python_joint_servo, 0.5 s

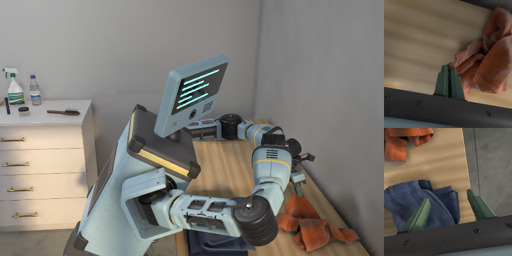R joints 137 45 -83 113 107 -103 71, 443 -196 1062, 5 -1 -100, 0 -100 1, 69. L joints 124 11 -92 72 -101 82 -118, 641 34 940, 31 0 -95, 1 -100 0, 3. Torso joints 377. Base. Camera 63 -1242 1772, 10 92 -38, 99 -10 1
right.servo_j([2.397, 0.785, -1.442, 1.980, 1.872, -1.793, 1.241])
right.gripper.move(0.069)
left.servo_j([2.165, 0.194, -1.611, 1.255, -1.759, 1.424, -2.056])
left.gripper.move(0.003)
torso.move(0.377)
base.move(0.000, 0.000, 0.000)

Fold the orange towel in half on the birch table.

right.gripper.move(0.070)
left.servo_j([2.284, 0.310, -1.563, 1.391, -1.752, 1.486, -2.049])
